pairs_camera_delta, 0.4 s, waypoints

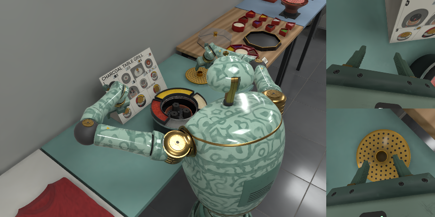R 244 -257 1857, -16 34 93, 94 -22 25, 60. L -233 23 1448, -20 46 87, 85 -37 39, 72. Base. Camera 1130, 0 -74 -67

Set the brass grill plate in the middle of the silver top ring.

R: position x=+0 y=+0 z=+0 | L: position x=-19 y=+13 z=-7 rotation rx=+0.0 ry=-5.7 rz=-4.7 | base forward=+0 left=+0 turn_left=+0.0
